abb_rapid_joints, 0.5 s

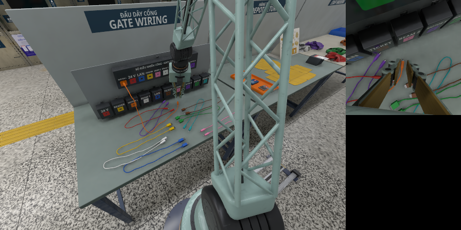R joints 17 26 123 -12 15 22, 697 -230 89, 25 -14 -96, -48 -88 0, 20. Torso joints 18. Base. Head -29 44. Camera 52 170 630, 62 -35 -70, -48 -88 0
MoveAbsJ [17.5,26.0,122.5,-12.1,15.3,22.5], vmax, fine, tool0;
g_MoveTo 20.5;
Set_torso [17.7];
Set_base [0.0,0.0,0.0];
Set_head [-28.9,44.5];

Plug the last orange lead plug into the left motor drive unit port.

MoveAbsJ [17.3,28.9,124.7,-18.3,10.3,28.8], vmax, fine, tool0;
g_MoveTo 21.1;
Set_base [0.0,0.2,0.0];
